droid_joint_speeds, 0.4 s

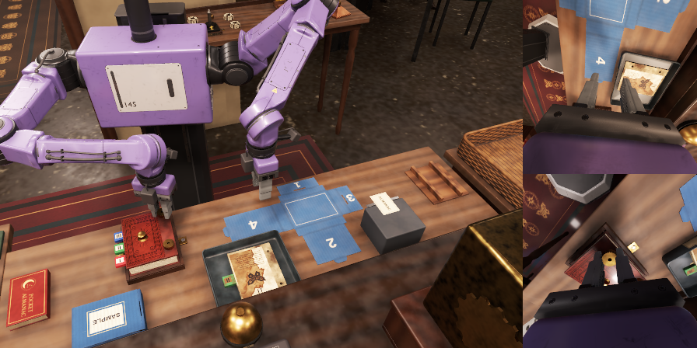R joints 87 17 88 104 52 106 -110, 400 29 84, 0 0 -100, 27 96 0, 24. L joints 165 43 11 122 -33 -72 -21, 420 293 173, 0 0 -100, 97 26 0, 40. Torso joints 708. Base. Camera 1093 242 869, -72 5 -69, 7 100 0

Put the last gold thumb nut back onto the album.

[-0.02, 0.00, -0.02, -0.01, -0.01, -0.02, 0.00, 1.00, 0.00, 0.00, 0.00, 0.00, 0.00, 0.00, 0.00, 0.57, 0.000, 0.000, 0.000, 0.000]
